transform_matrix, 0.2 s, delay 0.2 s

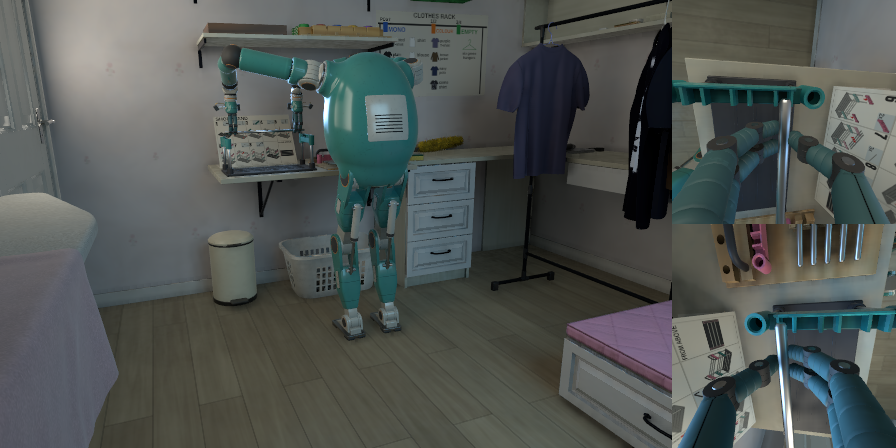R 428 204 945, 15 2 -99, -99 0 -15, 5, tips 0 -12 145, 12 10 146, -12 10 146. L 421 528 947, 15 1 -99, 99 1 15, 5, tips 0 11 145, 12 -11 146, -12 -11 146. Base. Camera -1969 843 1067, 92 -32 -24, -34 -94 -2
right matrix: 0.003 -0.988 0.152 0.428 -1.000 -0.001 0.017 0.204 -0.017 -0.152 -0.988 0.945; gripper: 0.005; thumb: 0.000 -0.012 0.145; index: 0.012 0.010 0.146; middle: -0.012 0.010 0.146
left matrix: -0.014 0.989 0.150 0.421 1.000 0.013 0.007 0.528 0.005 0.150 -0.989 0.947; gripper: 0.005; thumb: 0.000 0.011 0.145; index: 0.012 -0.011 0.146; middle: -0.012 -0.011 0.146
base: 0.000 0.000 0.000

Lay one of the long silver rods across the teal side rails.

right matrix: 0.002 -0.988 0.154 0.427 -1.000 0.000 0.017 0.203 -0.017 -0.154 -0.988 0.943; gripper: 0.000; thumb: 0.000 0.014 0.130; index: 0.012 -0.010 0.136; middle: -0.012 -0.010 0.136
left matrix: -0.013 0.989 0.149 0.422 1.000 0.011 0.011 0.529 0.010 0.150 -0.989 0.944; gripper: 0.000; thumb: 0.000 -0.014 0.130; index: 0.012 0.010 0.136; middle: -0.012 0.011 0.135
